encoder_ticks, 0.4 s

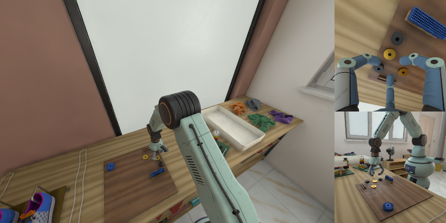R joints -3 42 99 0 34 -82, 508 32 69, -1 0 -100, 8 100 0, 45, tips 0 -31 133, 27 15 133, -26 15 133. Torso joints 311. Base. Camera 48 172 780, 73 -36 -58, -44 -90 0
2009,2525,3177,2044,2439,1118,45,0,-31,133,27,15,133,-26,15,133,311,0,0,2048

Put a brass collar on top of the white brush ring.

2010,2584,3167,2044,2390,1116,45,0,-31,133,26,15,133,-27,15,133,311,0,0,2048
